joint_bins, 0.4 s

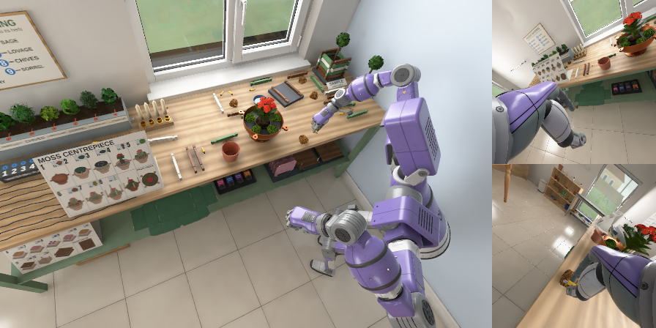R joints -1 140 -14 107 34 33 59, 471 -310 883, 4 5 -100, 57 82 7, 1, tips 15 35 125, 16 58 126, 7 45 63, -10 43 56. L joints 53 105 11 112 106 -78 17, 421 370 1133, 0 1 -100, -99 15 0, 33, tips 15 -14 124, 15 -80 125, 7 -44 74, -10 -40 66. Torso joints 349. Base. Camera 524 730 1947, 16 -52 -84, -90 -42 9

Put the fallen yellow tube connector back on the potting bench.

84 113 157 67 77 157 156 0 128 128 128 128 128 128 128 128 128 128 128 128 129 128 128 128 128 128 128 88 128 128 128 128 128 128 128 128 128 128 128 128 128 128 128 128
